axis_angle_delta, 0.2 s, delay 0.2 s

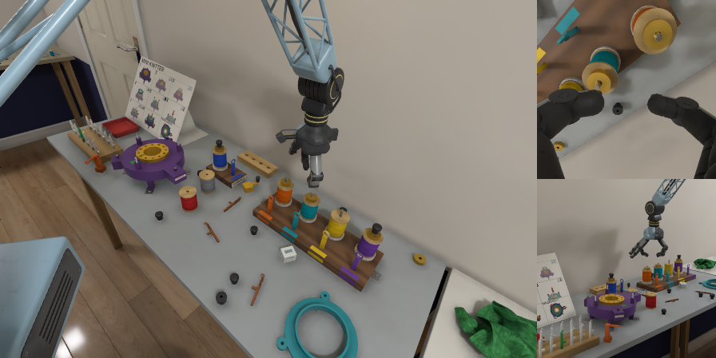R 460 -611 166, 0 -7 -100, 99 -12 1, 44, tips 0 -35 158, 30 119 162, 0 32 160, -30 122 159. Base. Camera -113 -321 645, 75 -22 -63, -22 -97 8

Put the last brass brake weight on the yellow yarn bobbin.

position: -7.2 -8.8 -1.1; rotation: 0.01 0.01 1.00 12.6; gripper: 4.4; thumb: 0.0 0.0 0.0; index: 0.0 0.6 -0.5; middle: 0.0 0.1 0.0; ring: 0.0 0.3 -0.3
base: 0.0 0.0 0.0
